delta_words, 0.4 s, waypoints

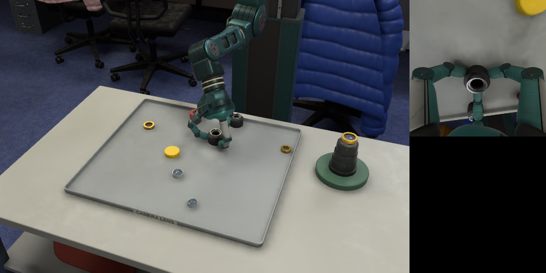R 20 748 980, 0 100 0, -42 0 91, 43, tips 0 -32 138, 26 15 136, -24 14 136. Base. Camera 755, -1 60 80, 100 1 0

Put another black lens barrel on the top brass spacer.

R right 4 up 14 near 3 ccw 2 close 18t500508496i489493494m509494495 B500500500
